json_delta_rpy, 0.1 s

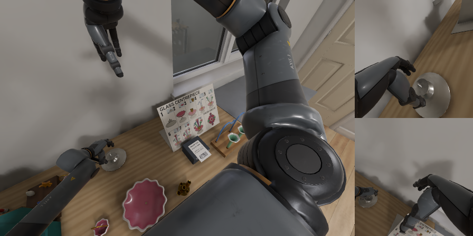R 489 -83 570, 0 0 -100, 100 0 0, 96, tips 17 -13 122, 29 106 123, 6 107 125, -18 107 121. L 583 101 86, 6 -4 -100, -86 50 -8, 77, tips 17 0 123, 28 -93 125, 6 -93 125, -13 -40 67. Base. Head -34 48. Camera 116 -44 716, 55 -37 -74, -56 -83 0

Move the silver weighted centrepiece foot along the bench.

{"left": {"position": {"x": 0.2, "y": 0.8, "z": -9.6}}}
